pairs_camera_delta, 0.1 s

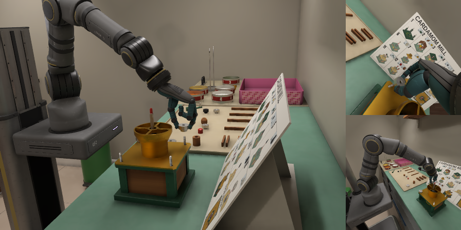R 27 25 773, 5 96 29, 96 3 -29, 11, tips 13 23 104, 13 56 105, 6 38 52. Base. Camera 1203, -6 -96 -29

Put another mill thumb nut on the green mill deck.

position x=+0 y=+3 z=+1 grip=-11 thumb thumb_x=+1 thumb_y=+10 thumb_z=-2 index index_x=+1 index_y=-10 index_z=-2 middle middle_x=+0 middle_y=+0 middle_z=+0 | base forward=+0 left=+0 turn_left=+0.0
